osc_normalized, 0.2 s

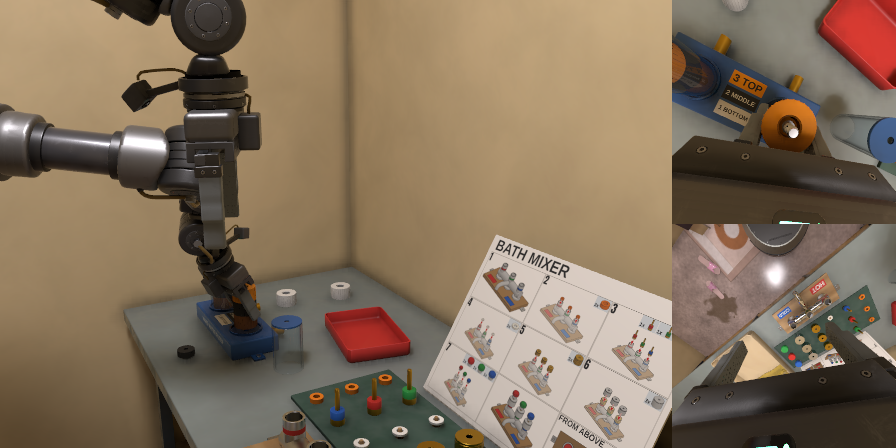R 525 -49 426, 0 0 -100, 0 100 0, 110. L 475 537 79, 35 29 -89, 64 -77 0, 44. Base. Camera 630 -770 623, 2 96 -27, 100 -3 -2

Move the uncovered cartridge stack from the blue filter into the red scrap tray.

[0.000, 0.000, 0.000, 0.000, 0.000, 0.000, -1.00, -0.001, -0.001, 0.221, 0.000, 0.000, 0.000, 0.30, 0.000, 0.000, 0.000]
